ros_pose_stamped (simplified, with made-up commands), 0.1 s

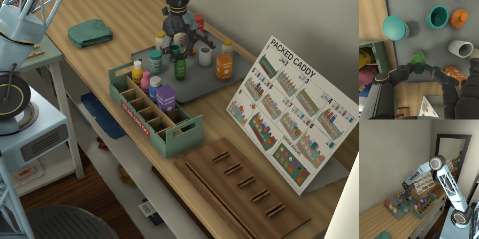R 706 -18 911, 4 -1 -100, 97 -24 4, 20, tips 0 -24 175, 30 121 159, 0 19 177, -30 121 159. Base. Camera -223 -967 1778, 52 53 -67, 72 -70 0
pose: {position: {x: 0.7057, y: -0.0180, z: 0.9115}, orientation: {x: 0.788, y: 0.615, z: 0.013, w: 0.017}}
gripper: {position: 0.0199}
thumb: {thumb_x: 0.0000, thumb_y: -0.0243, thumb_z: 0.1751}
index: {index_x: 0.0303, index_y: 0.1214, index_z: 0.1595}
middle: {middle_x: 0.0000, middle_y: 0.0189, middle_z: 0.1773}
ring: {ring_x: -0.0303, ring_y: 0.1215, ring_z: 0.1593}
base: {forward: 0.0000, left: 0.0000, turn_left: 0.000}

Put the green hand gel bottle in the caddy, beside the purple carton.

pose: {position: {x: 0.6960, y: -0.0265, z: 0.9353}, orientation: {x: 0.788, y: 0.615, z: 0.013, w: 0.017}}
gripper: {position: 0.0041}
thumb: {thumb_x: 0.0000, thumb_y: -0.0009, thumb_z: 0.1655}
index: {index_x: 0.0303, index_y: 0.1133, index_z: 0.1655}
middle: {middle_x: 0.0000, middle_y: -0.0146, middle_z: 0.1600}
ring: {ring_x: -0.0303, ring_y: 0.1135, ring_z: 0.1653}
base: {forward: 0.0002, left: 0.0000, turn_left: 0.000}
